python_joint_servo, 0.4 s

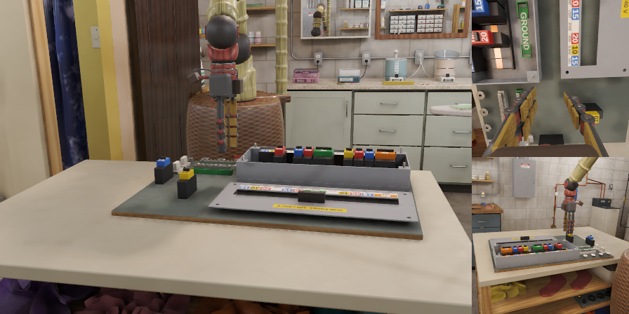R joints 10 19 30 87 0 44 -77, 610 -101 128, -1 0 -100, 92 -39 -1, 52. Torso joints 277. Camera 1852 -234 410, -96 12 -25, 13 99 -3
arm.servo_j([0.176, 0.327, 0.524, 1.519, 0.002, 0.776, -1.352])
arm.gripper.move(0.052)
torso.move(0.277)

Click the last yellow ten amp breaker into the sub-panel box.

arm.servo_j([0.311, 0.487, 0.460, 1.332, 0.003, 0.857, -1.488])
